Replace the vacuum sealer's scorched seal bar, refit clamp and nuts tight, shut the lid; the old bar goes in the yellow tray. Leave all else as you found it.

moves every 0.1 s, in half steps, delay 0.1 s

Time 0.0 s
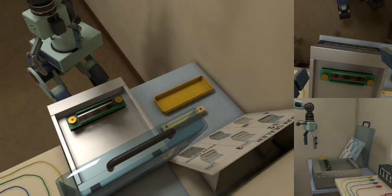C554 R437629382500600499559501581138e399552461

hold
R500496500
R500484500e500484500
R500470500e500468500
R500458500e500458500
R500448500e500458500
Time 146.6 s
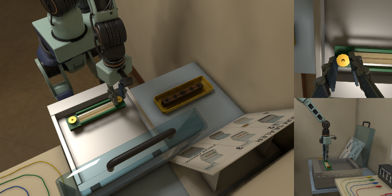C554 R481661369500600500434500425025e451530426

R498500502500450500512
R498500502500400500500
R498500502500380500500
R502500500500378500500
R502500498500380500500
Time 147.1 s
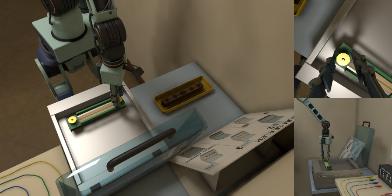C554 R481661370500600500498500400037e449530425

R500498498500382500500
R500498500500382498500
R500500500500380498500e481498484
R500500500500380500500
R500500500500382500500
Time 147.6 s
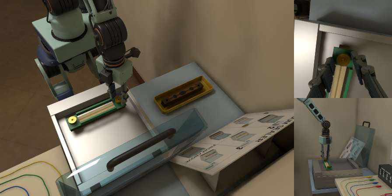C554 R481661370500600500589500455037e445529422

R500500500500382498500
R500500500500380498500
R500500500500382500500
R500500500500382500500
R500500500500382500500
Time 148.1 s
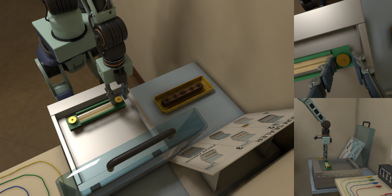C554 R481661370500600500580500560037e442529419

R500500500500382500500
R500500500500380500500
R500500500502380500500
R500500500502380498500
R500500500500380498500
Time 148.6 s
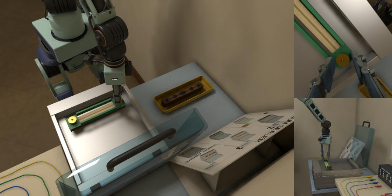C554 R481661370500600500480500598037e438530416

R498500500500382498500
R500500500500380500496
R500500500500380500500
R500500500500398498465
R500502500500480498500
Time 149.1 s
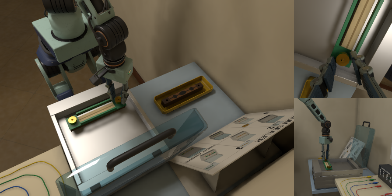C554 R481661370500600500404500526031e434530412

R498502500500570500500
R500502500500614502500
R498502500500622502500
R498502500500620502500
R498502500500620502500
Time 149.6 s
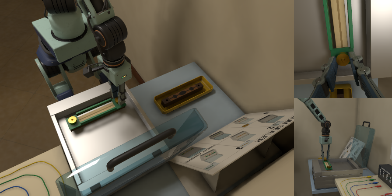C554 R481661370501600500444501583026e436530414

R498502500502620502500
R498502500502620502500
R498502500502618502500
R498502500502620502500
R498502500500620502500
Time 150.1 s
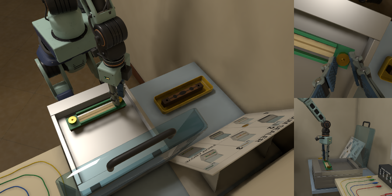C554 R481661370500600500550500587026e440529418

R498502500500620502500
R498502500500620502500e508500505
R500502500500620502500
R500502502500620502500
R500502502500620502500
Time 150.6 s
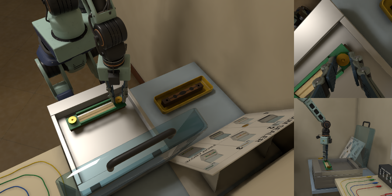C554 R481661369500600500600500493026e443529420

R500502500500620502500
R500502500502620502500
R500502500502618502500
R500502500502618502500
R500502500500620502500
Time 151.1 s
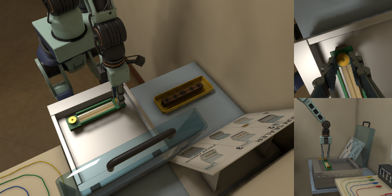C554 R481661370500600500537500407026e447529423

R500502500502620502500
R500502500502620502500
R500502500500612502500
R500502500500568500500
R500502500500524500500
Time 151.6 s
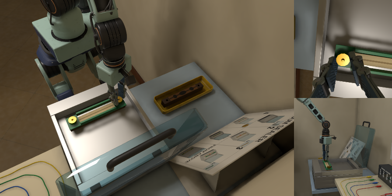C554 R481661370500600500438500422026e451530425

hold
hold
R500502500500450500510
R500500500500400500500
R500500500500380500500
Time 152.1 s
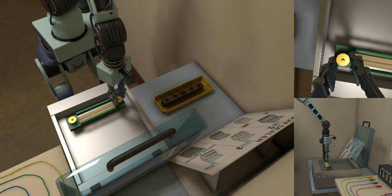C554 R481661370500600500454500411029e451530425

R500498500500378498500
R500498500500380498500
R500498500500382500500
R500500500500380500500
R500500498500382498500
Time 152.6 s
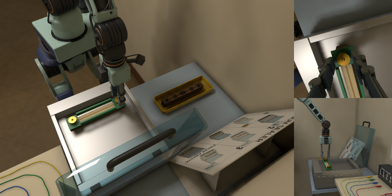C554 R481660370500600500561500421037e447529423

R500500500500382498500
R500500500500380500500
R500500500500380500500
R500500500500382498500
R500500500502382498500
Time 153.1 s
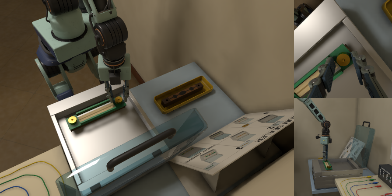C554 R481661370500600500598500520037e444529420

R500500500500380500500
R500500500500380500500
R500500500500382500500
R500500500500380498500
R500500500500380498500e479502484
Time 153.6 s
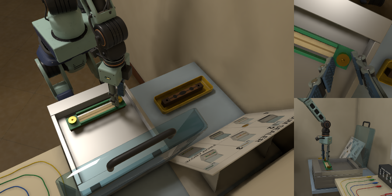C554 R481661370500600500525500597037e440529418

R500500500500382500500
R500500500500382500500
R500500500500382500500
R498500500500382498496
R500502500500380498500
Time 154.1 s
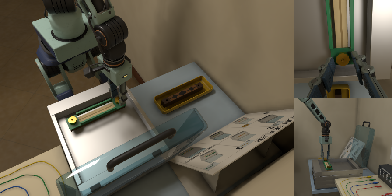C554 R481660370500600500424500565037e435530414

R500502500500388500500
R500500500500430500500
R500500500500476500500
R500500500
hold
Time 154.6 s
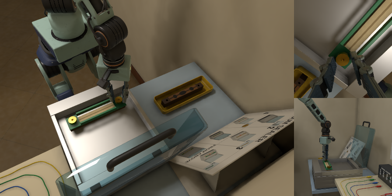C554 R481661370500600500400500505033e432531411

hold
hold
R500500500500542500467
R500500500500582500500
R500500500500596500500
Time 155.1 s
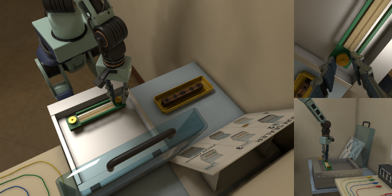C554 R481661370500600500404500527029e433530412

R498500500500598502500
R500500500500598502500
R500500502500598500500
R500500502500598500500
R500500502500598500500
